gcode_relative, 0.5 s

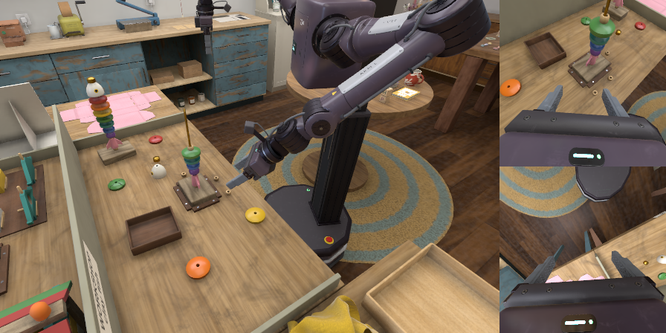R 460 -218 308, 0 -1 -100, -1 100 -1, 110. L 400 416 128, 66 -24 -71, -34 -94 0, 76. Camera 433 1018 626, -10 -78 -61, -99 12 0

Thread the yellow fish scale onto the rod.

T1 G91 G1 X-0.2 Y0.2 Z0.1
T2 G91 G1 X-44.5 Y41.5 Z-73.3
